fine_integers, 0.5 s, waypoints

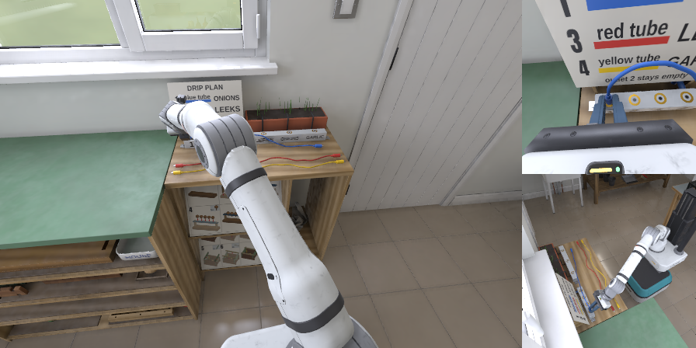R 854 258 62, 69 -5 -73, -7 -100 0, 12. Camera 6 134 566, 73 -14 -66, -19 -98 0
85371,25799,6173,28928,-995,11542,1218

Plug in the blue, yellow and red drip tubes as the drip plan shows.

85117,25755,6436,28890,-993,11547,3018
